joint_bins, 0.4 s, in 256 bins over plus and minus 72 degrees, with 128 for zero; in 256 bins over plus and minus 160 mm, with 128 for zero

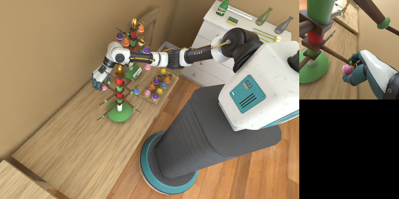R joints 14 35 87 56 -70 -35, 495 -388 146, 2 2 -100, 85 52 2, 35, tips 16 21 124, 21 71 125, 4 70 125, -12 63 122, -28 66 109. Torso joints 448. Base. Camera 504 161 904, -27 -46 -84, -95 27 16

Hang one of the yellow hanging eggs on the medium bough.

134 130 121 131 127 124 143 128 121 128 128 136 128 128 136 128 128 141 128 128 141 128 128 128 128 128
